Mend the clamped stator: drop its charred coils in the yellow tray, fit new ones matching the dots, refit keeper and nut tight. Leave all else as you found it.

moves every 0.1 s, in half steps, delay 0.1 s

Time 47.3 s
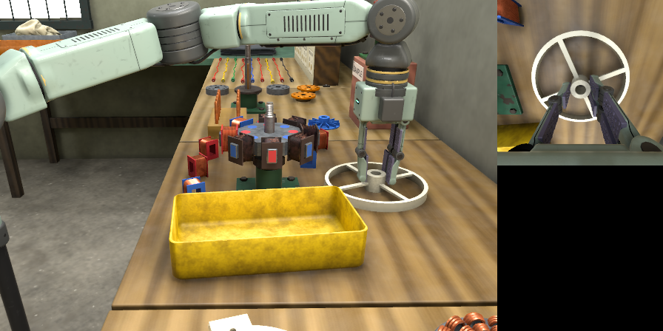C522 R557571423500600500600500502034e472517451

hold
hold
hold
R500492500
R500478500
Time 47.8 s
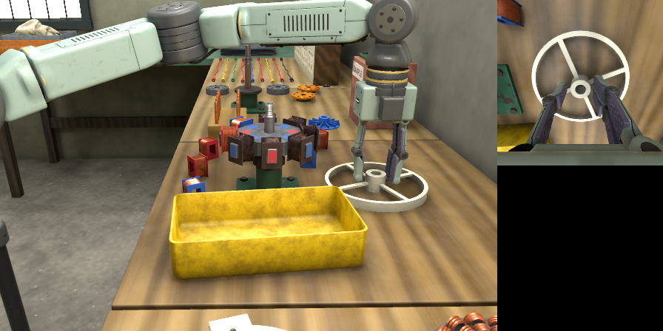C522 R557570423500600500600500502046e472517451

R492458508500500500496e493488504
R479442525
R464432542
R451426551
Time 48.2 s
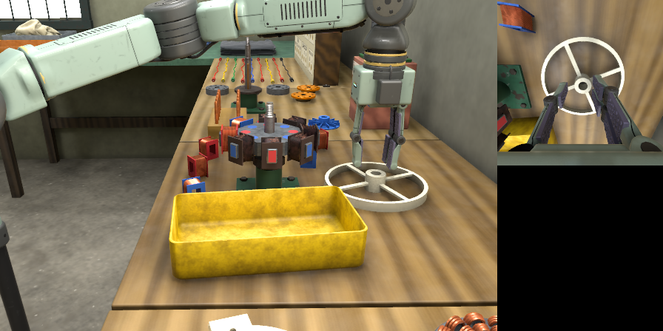C522 R555563425500600500600500502042e470514453

R441432548
R427436547
R416448535
R405458524
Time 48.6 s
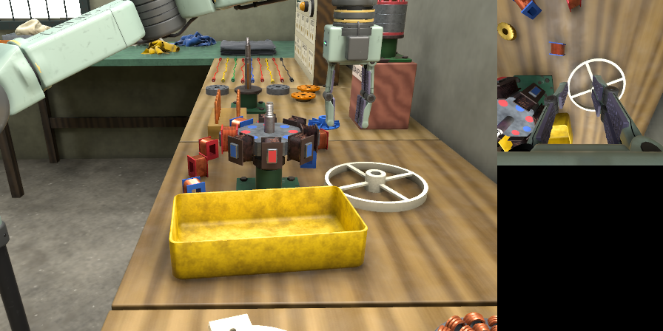C522 R543548435501600500600499502042e458506462

R399472512
R398482502
R410496497
R427510493
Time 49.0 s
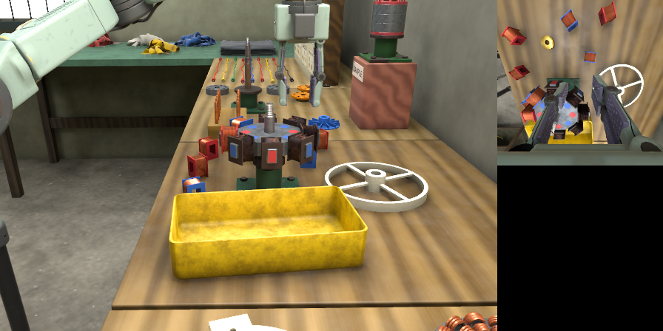C522 R522541438501600501600499502042e441501472

R450526495
R476540496e485524517
R494544498
R500538500
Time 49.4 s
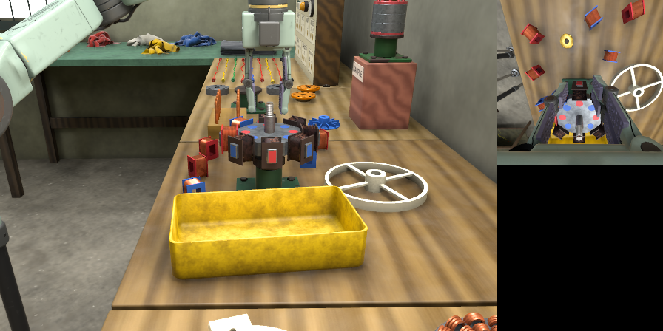C522 R511545437501600501600499502042e432503477

R500522500
R498510499
hold
hold
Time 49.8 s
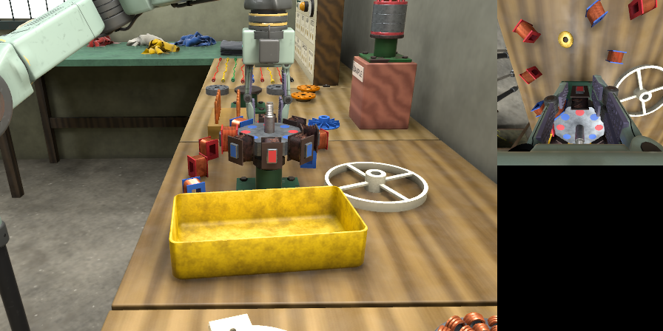C522 R511551437500600500600500502042e432505478

R500500500500500500479
hold
hold
hold
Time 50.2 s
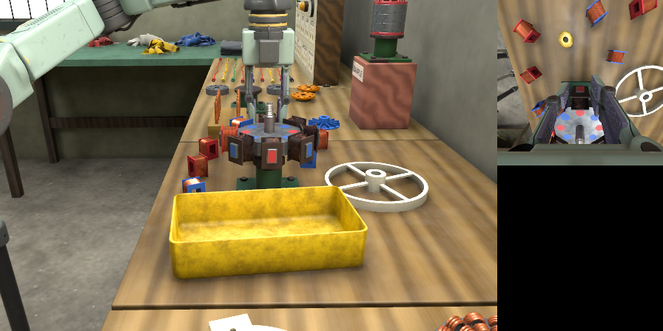C522 R511551437500600500600500502033e432506478

hold
hold
hold
hold
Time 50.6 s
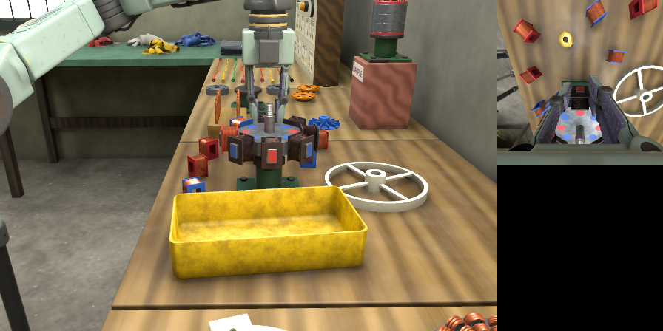C522 R511551437500600500600500502029e432506478

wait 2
R500500515
R500498531
R500498546
R499496549
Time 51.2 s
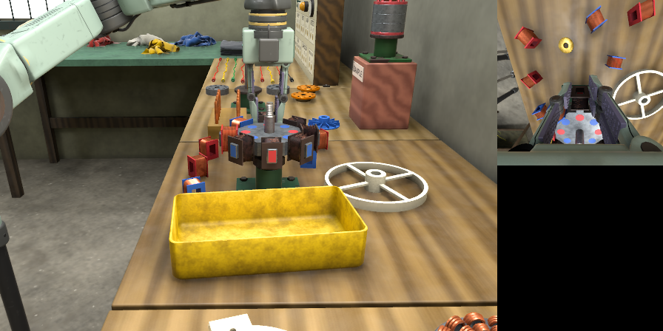C522 R511551442500600500600500502029e431506479

R499486549
R499468541500502500500
R500442515500506500500
R501420488502510501500
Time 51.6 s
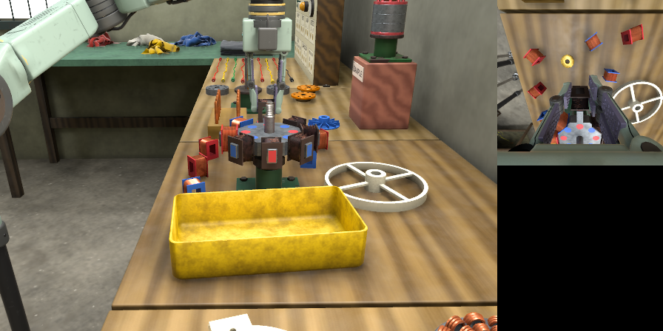C522 R511546451500600500600500501029e428506480

R506412456502512501500
R511420435500512500500
R516442417500510500500
R517462405500510500500e549478465
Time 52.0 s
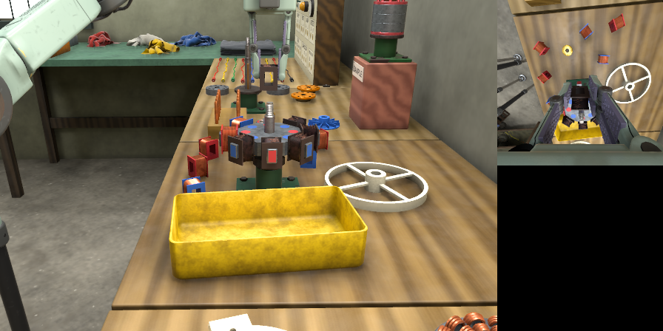C522 R512529441500600500600500493029e432497475

R520478396500512500500
R522494396500512500500
R522506394498510499500
R520516396498510499500
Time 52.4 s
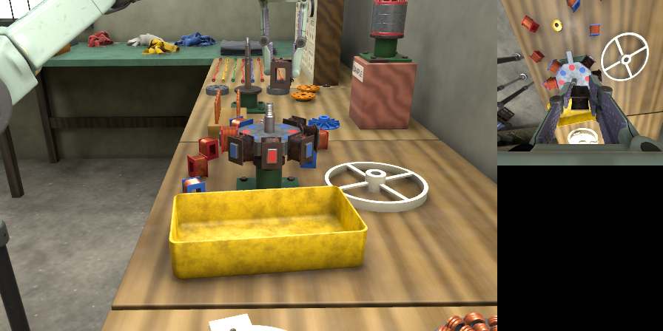C522 R517525419500600501599500484029e443492466

R519530399498512499500
R520544404500512500500
R518560416498510499500
R516572426498512499500e548534476
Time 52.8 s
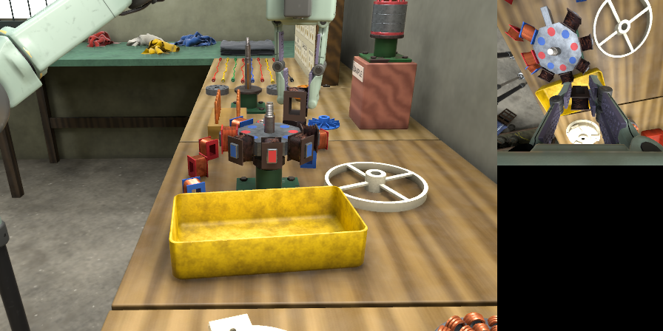C522 R521533398499600501597501476029e455492457

R513586435498512499500
R512590441498512499500
R510594447501510498500
R509590453501510498500
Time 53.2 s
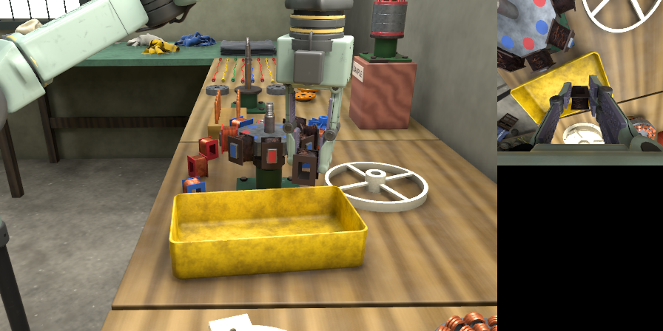C522 R524551384499600500595501468029e464500453

R507580465498508499500
R506566477498506499500
R503548488
R499530498
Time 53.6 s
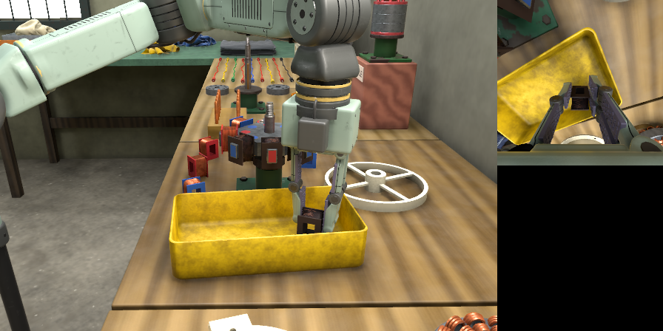C522 R525567377500600500593500463029e470507449

R498514501
hold
hold
hold
R500500500500500500511
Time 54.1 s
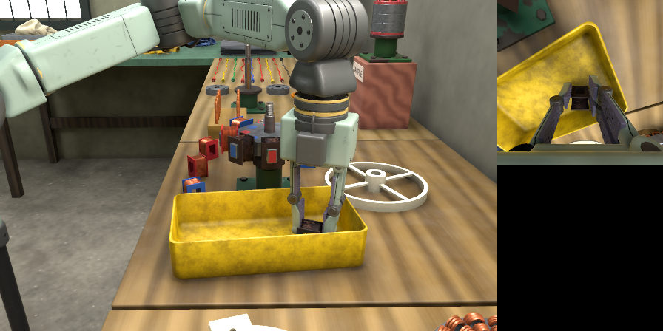C522 R525570377500600500593500463029e471509450

hold
hold
hold
hold
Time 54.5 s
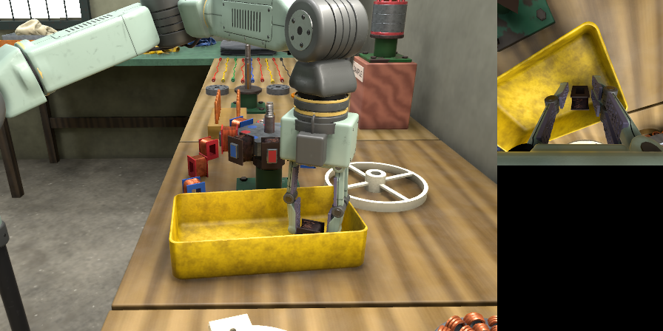C522 R525570377500600500593500463040e471509450

hold
R502492501
R502476501
R501456504
R499436512500504500500
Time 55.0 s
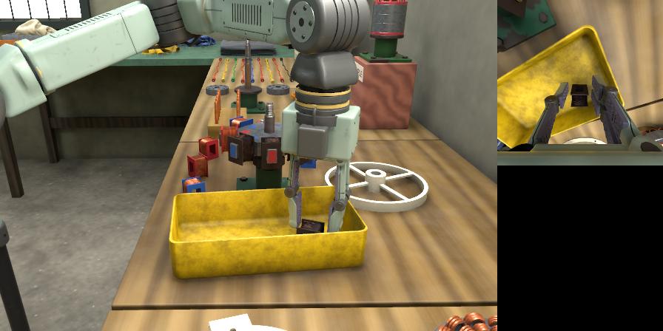C522 R525567377500600500593500463040e471508449

R500424529500508500500e483476510
R501416550500514500500
R499422564500518500500
R501424575500520500500
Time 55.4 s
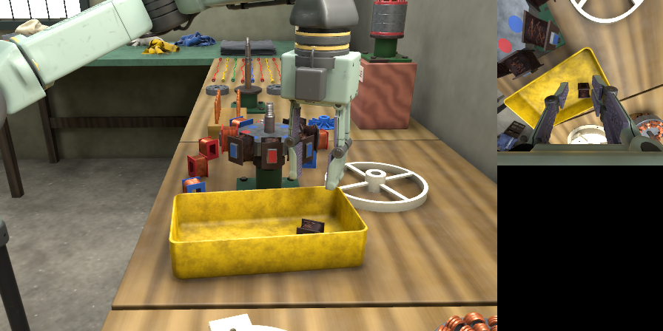C522 R525551385500600500590500456040e467503451

R501438583502518501500
R501456589501518502500
R502476600499518502500
R502494602500518500500
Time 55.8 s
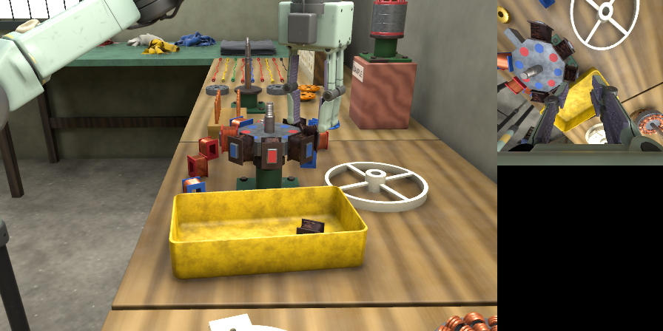C522 R525539403500600500583500444040e459499458

R502508602502518501500
R501514598502518501500
R502518585500516500500e473526532
R500520562500512500500e481526524
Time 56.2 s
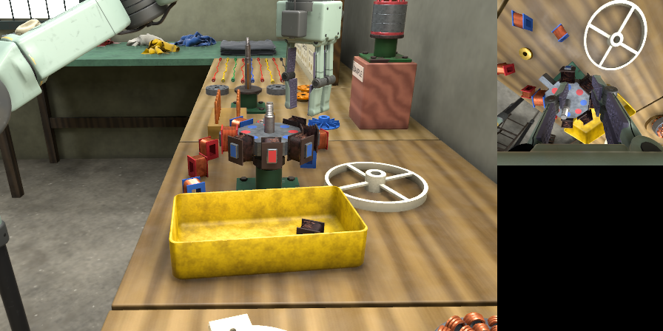C522 R525540424500600500575500434040e451502467

R501528542
R501540519502502501500
R501542504
R501534498
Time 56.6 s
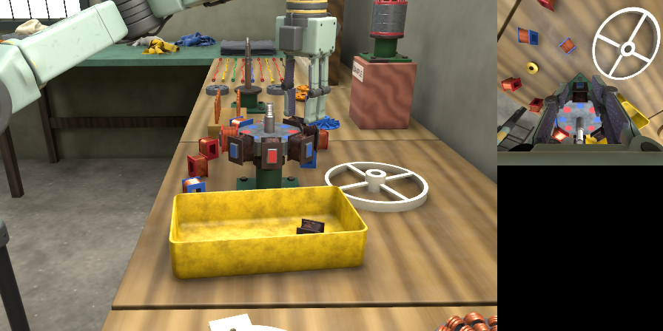C522 R526547432500600500572500431040e448508471

R500522500
hold
hold
R500498500500500500480
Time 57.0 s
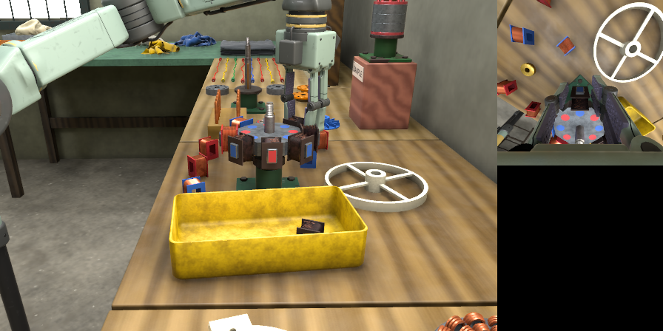C522 R526551432500600500572500431040e448510472

hold
hold
hold
hold
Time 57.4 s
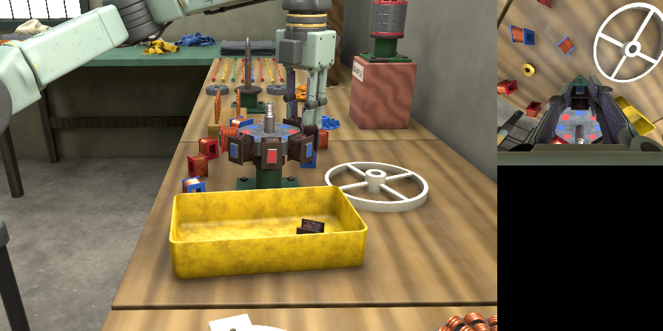C522 R526551432500600500572500431030e448510472

hold
hold
hold
R510500511
R521500522
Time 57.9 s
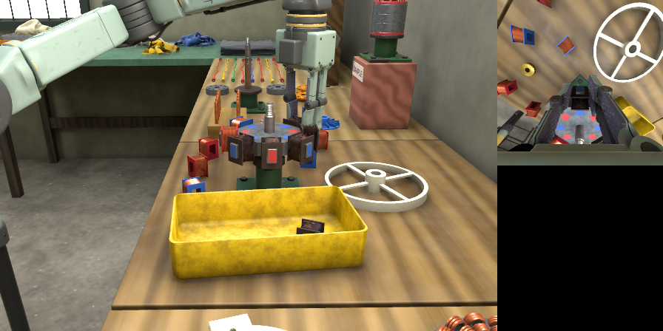C522 R526551432500600500572500431029e448510472

R531500531
R536496537
R534486536501504498500
R526470528501508498500
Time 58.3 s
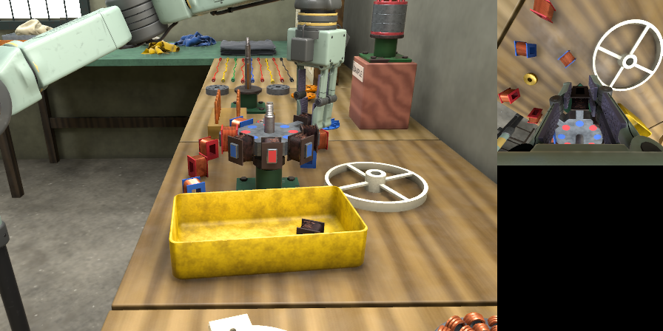C522 R532551438499600500572500431029e450510470

R510446503501518498500
R492430477500528500500
R475432446502534501500
R467442421500536500500
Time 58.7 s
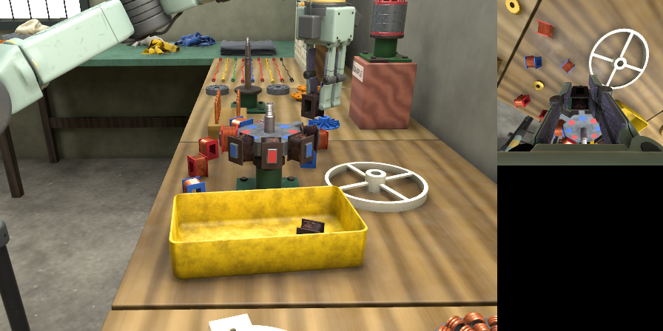C522 R534541439500600500563500422029e452506467

R465462406500538500500
R465478399499538502500
R466492396499538502500
R466498394499538502500
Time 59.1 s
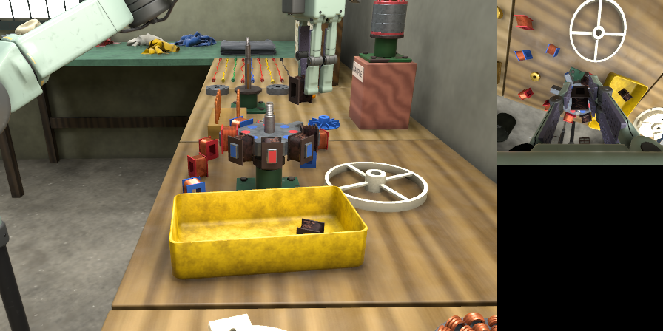C522 R527532420500600501539500408029e454501464

R468502396498536501500e531506475
R468508396498538499500
R469526401500538500500
R471546407499538502500
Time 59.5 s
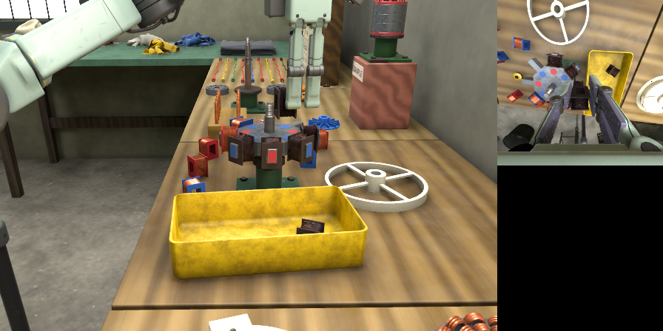C522 R520532398500600500513500401029e460501458

R478570428498536501500
R484590450498538501500
R491604473498538499500e509534506
R497602489498536499500e501530513
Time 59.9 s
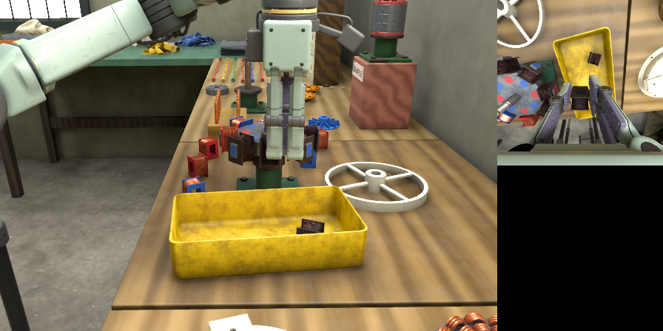C522 R515546382500600501484500401029e466508455

R500588500500526500500e500534515
R501574502500518500500
R499554502
R498534499
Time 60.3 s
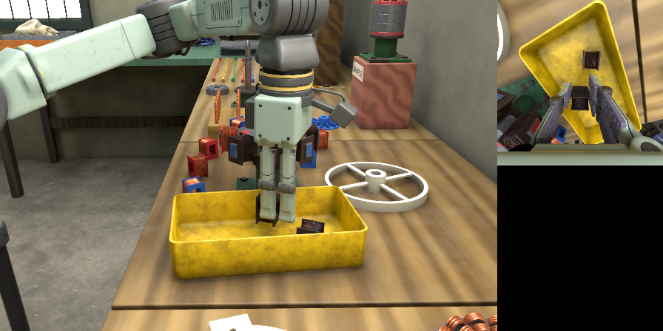C522 R515565381500600500464500407029e467514457

R500514500
hold
hold
R500500500500500500511
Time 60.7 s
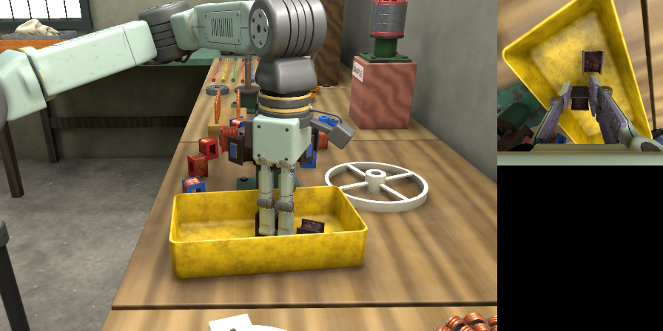C522 R514570381500600500463500407029e467517457

hold
hold
hold
R500492500
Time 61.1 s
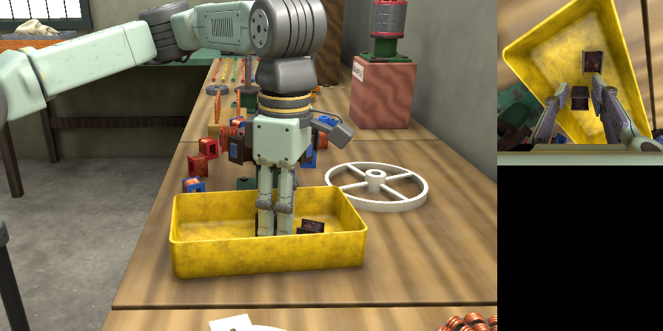C522 R514570381500600500463500407040e467517457

R502478501
R503458503
R507438504
R520428511500494500500
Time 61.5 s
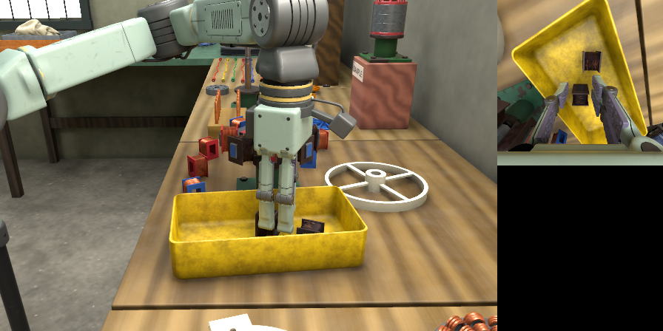C522 R515565381500600500463500407040e467514457

R540426521500484500500
R554430537500478500500
R557436550500476500500
R550446567500476500500
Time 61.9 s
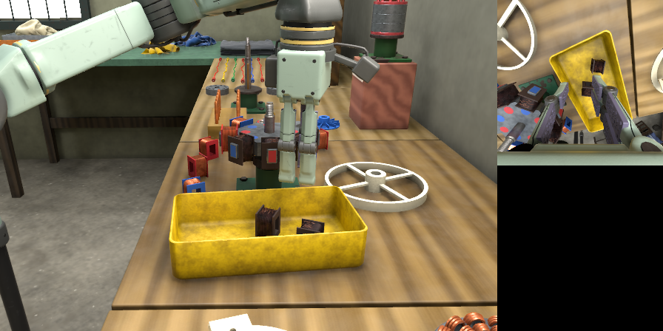C522 R522550386500600500473500404040e466507454

R540458581500476500500
R528474590501476498500
R516488595501478498500
R506502585502480501500
